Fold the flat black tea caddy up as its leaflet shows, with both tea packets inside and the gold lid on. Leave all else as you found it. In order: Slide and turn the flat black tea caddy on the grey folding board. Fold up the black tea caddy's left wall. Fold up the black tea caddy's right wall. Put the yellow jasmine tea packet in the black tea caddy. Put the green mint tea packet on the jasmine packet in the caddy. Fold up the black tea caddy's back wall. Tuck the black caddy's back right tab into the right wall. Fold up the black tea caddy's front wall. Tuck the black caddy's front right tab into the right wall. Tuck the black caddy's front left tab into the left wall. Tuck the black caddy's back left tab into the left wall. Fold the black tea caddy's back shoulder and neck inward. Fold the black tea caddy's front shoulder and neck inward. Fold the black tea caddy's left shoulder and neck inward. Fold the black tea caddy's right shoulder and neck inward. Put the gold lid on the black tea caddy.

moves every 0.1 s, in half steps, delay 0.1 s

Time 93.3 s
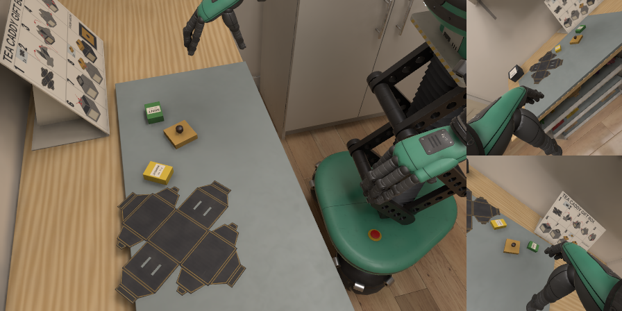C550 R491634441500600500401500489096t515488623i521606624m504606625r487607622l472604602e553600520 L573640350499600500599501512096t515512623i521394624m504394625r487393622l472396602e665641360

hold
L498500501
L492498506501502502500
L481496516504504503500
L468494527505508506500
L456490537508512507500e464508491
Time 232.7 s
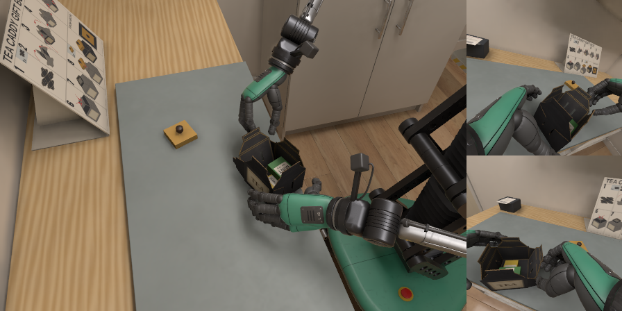C550 R517660400512586451403501477017t515531624i521563625m504563625r488564621l472566609e577603502 L526665366481556581597500523096t513523616i521383617m504382618r488382614l472388597e638630302

L501498497
L501494493
L503490488l500499499
L505488487500496500500
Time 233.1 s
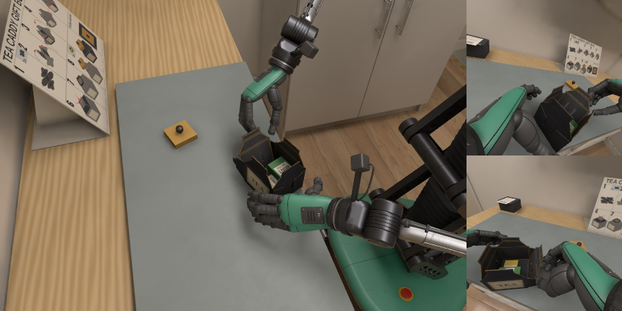C550 R517660400512586451403501477017t515531624i521563625m504563625r488564621l472566609e577603502 L526664365481556581597500523096t515524616i521382617m504381618r488381614l472385594e638629301

L508488489500492500500
L512488497500482500500
L513488505500474500500
L513490509500470500500
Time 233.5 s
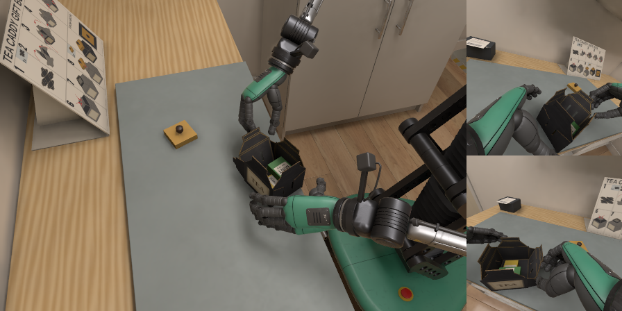C550 R517660400512586451403501477017t515531624i521563625m504563625r488564621l472566609e577603502 L528662364474556579595500532096t515524616i521382617m504381618r488381614l472386595e644633304

L512492512500468500500
L511494513500468500500
R500500500 L509494509500472500500
L506496504498482501500
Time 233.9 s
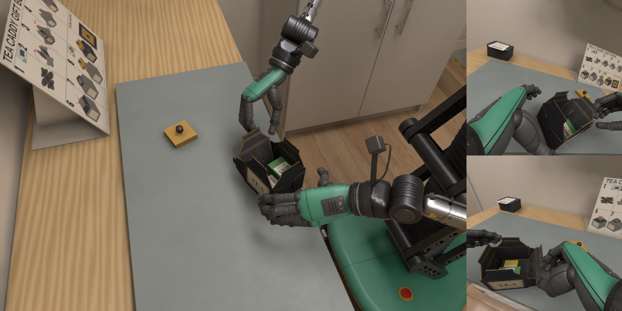C550 R517660400512586451403501477017t515531624i521563625m504563625r488564621l472566609e577603502 L529660365458556571586500551096t515524616i521382617m504381618r488381614l472386595e652642318

L503498501
hold
hold
L495510518502496499500
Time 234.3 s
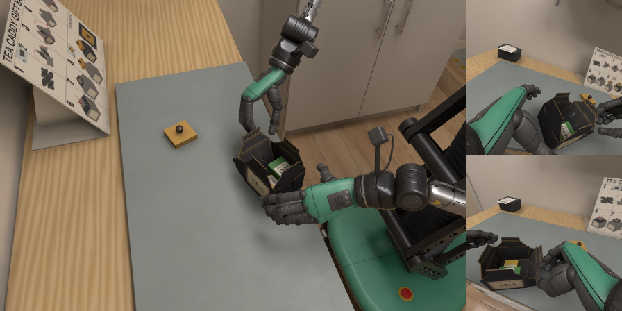C550 R517660400512586451403501477017t515531624i521563625m504563625r488564621l472566609e577603502 L530660365454556568583500556096t515524616i521382617m504381618r488381614l472386595e654644321

L489520532500492500500t500499501i500503502m500503502r500503502l500503502
L487524537500492500500t500496503i500505503m500505503r500505503l500504503e491518551
Re496494500 L485520529500494500500i500505503m500505503r500505503e489510537
L490510516t500496502m500504502l499500500
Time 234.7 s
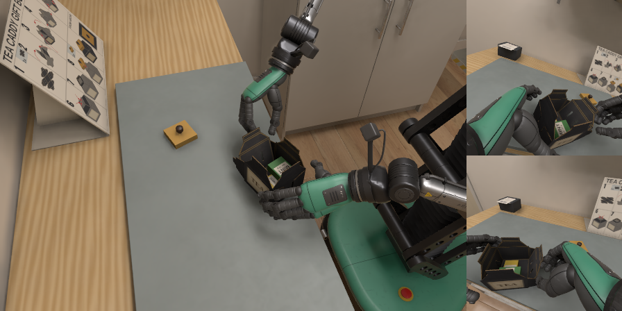C550 R517660400512586451403501477017t515531624i521563625m504563625r488564621l472566609e577602502 L527664371451556567580500560096t515522617i521386619m504385620r488385617l473391599e652647330

L495504504t500497501r500502501
Lt500499500m500499500
Lt500497501i500503501m500501500r500506503l500502502
Lt500498502i500504503m500504503r500504503l500507504
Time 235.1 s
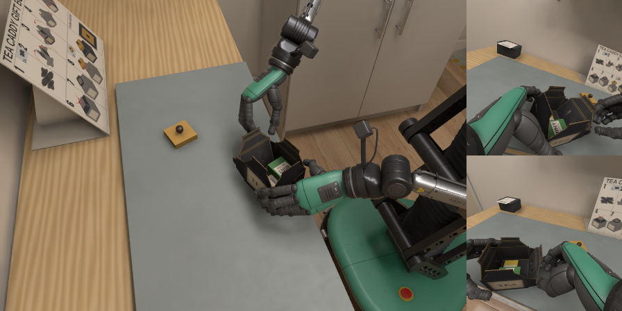C550 R517660400512586451403501477017t515531624i521563625m504563625r488564621l472566609e577602502 L526665372450556566580500560096t515519619i521388620m504387621r488387618l472392600e652647331

Lt500493504i500509505m500510504r500508503l500506504
Lt500491504i500507503m500510503r500504502l500503502
Li500506502m500504501r500504501
Lt500501500i500498500m500501501r500504500l500501501
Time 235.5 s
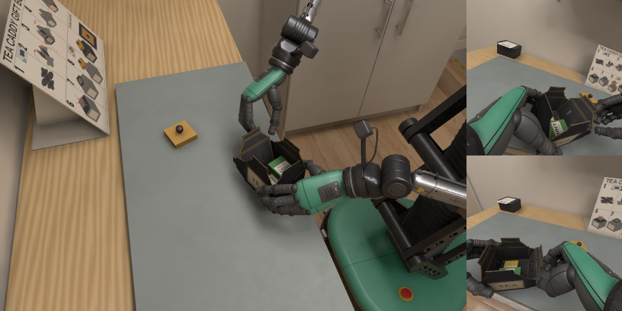C550 R517660400512586451403501477017t515531624i521563625m504563625r488564621l472566609e577602502 L526665372450556566580500560096t515512623i521396625m504397625r488395622l472398604e652647331

Lt500499500i500502501m500502501r500505500l500502501
Lt500492501i500507502m500504500
Lt500485502i500510503m500505500
Lt500489502i500506502m500503500
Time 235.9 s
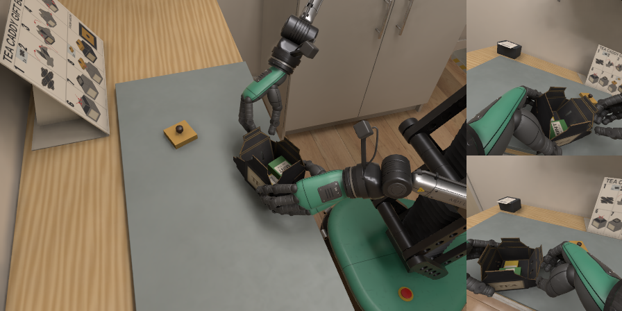C550 R517660400512586451403501477017t515531624i521563625m504563625r488564621l472566609e577602502 L526665372450556566580500560096t515509623i521397625m504399625r488400622l472400605e652647331

Lt500486504i499515502m500510500r500505500l500504502
Lt500490503i499514502m500508500r500509500l500507503
Lt501484503i499517502m500508499
Lt501479504i500510502m500507500r500501500
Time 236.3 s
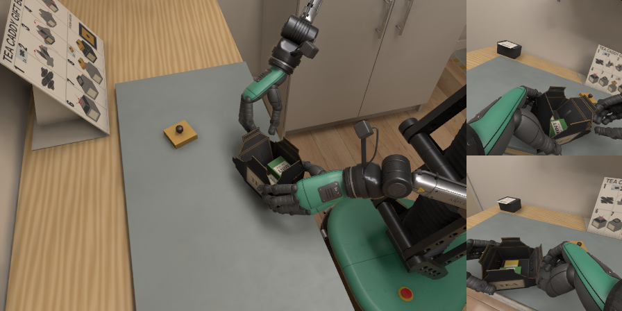C550 R517660400512586451403501477017t515531624i521563625m504563625r488564621l472566609e577602502 L526665372450556566580500560093t515510624i521402625m504403625r488403622l472405607e652647331

Lt500480504r500502500
Lt499482503i500507501
Li500510501
L500500500500502500500t499481503
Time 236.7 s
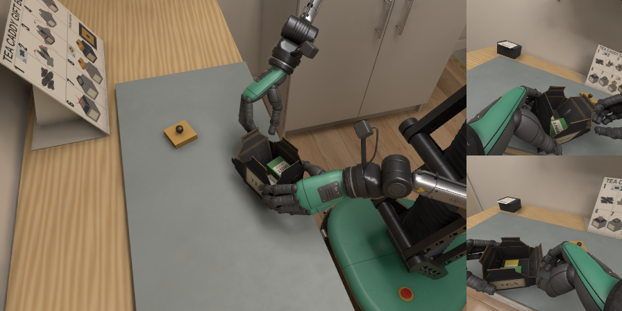C550 R517660400512586451403501477017t515531624i521563625m504563625r488564621l472566609e577602502 L526665372450556566580500560092t516508624i521401625m504403625r488402621l472407608e652647331

L497498495500510500500
L496498487500518500500t498484503i500508502m500508500r500504501
L494498483500522500500t498487503i500507502
L494498483500524500500t499488502
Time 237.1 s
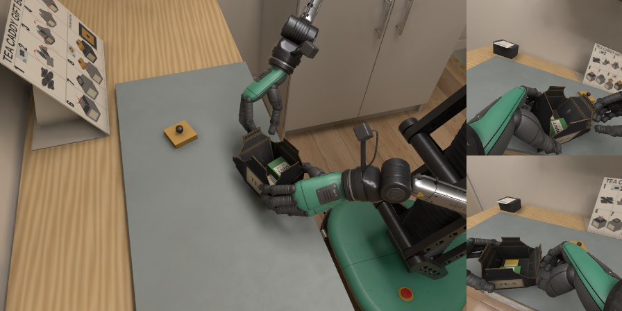C550 R517660400512586451403501477017t515531624i521563625m504563625r488564621l472566609e577602502 L526665371456556570585500553091t515508624i521401625m504402625r488402621l472407608e648644321

L494498483500524500500t499484503r500503501
L494498483500524500500t499481503i500509501r500502500
L495496485502524499500t499482503i500509501
L494496483502524499500
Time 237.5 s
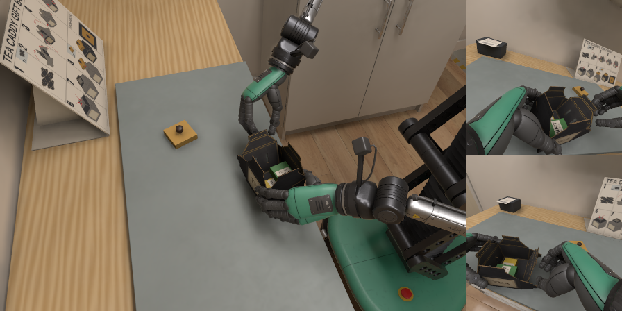C550 R517660400512586451403501477017t515531624i521563625m504563625r488564621l472566609e577602502 L525665368468556576592500538090t515508624i521402625m504403625r487402622l472407608e642635308

L494498483500522500500t500485503r500504501
L492498484500520500500t500487503i500507502e462448454
L496498491500514500500t500489502i500506501m500507500e474464470
L497496495r501502500e489482486
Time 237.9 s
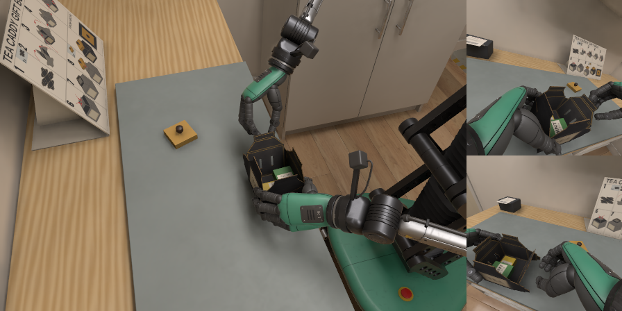C550 R517660400512586451403501477017t515531624i521563625m504563625r488564621l472566609e577602502 L524664365480556580597500524092t515509624i521401625m504403625r487402622l472407608e635626298

L502498499t499483503i499508501
Lm501508500
Lt499487503i500506502r500503501
Lt500489503m501507501
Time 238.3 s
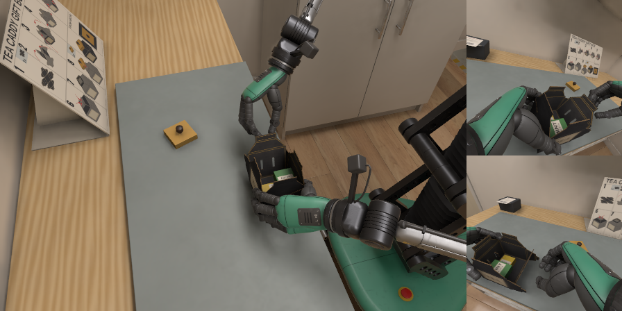C550 R517660400512586451403501477017t515531624i521563625m504563625r488564621l472566609e577602502 L525664365481556581597500523091t515508624i520402625m504403625r488402622l472407608e634625298

Lt500489502i500506501r500502500
Lt500484503i499509501m500507500r500501500
Lt500482504
L501498502t500483503i500508502m500508500r500503500
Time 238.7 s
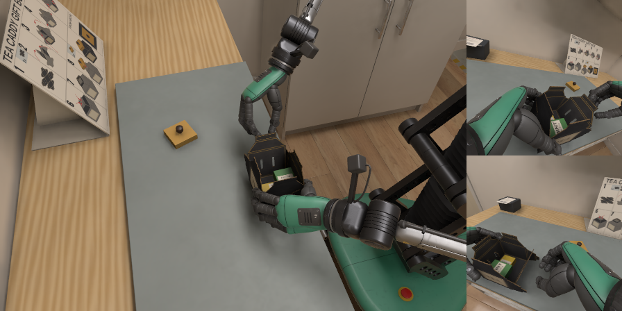C550 R517660400512586451403501477017t515531624i521563625m504563625r488564621l472566609e577602502 L524664365481556581597500523091t515509624i520402625m504403625r488402622l472407608e634625298

Lt499484503
hold
Lt499484503i500510502
hold
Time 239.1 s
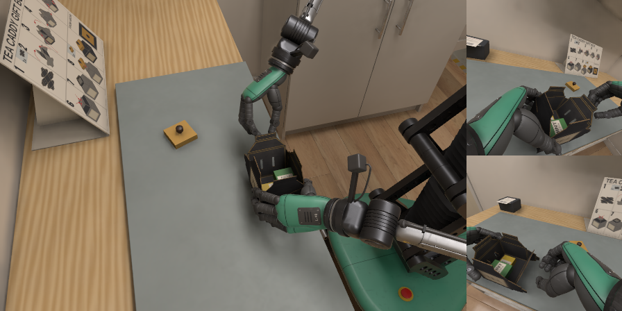C550 R517660400512586451403501477017t515531624i521563625m504563625r488564621l472566609e577602502 L524664365481556581597500523092t515508624i521401625m504403625r488402621l472407608e634625298

L502500499
L502504499
L500506500
L500508500
L500506500
hold
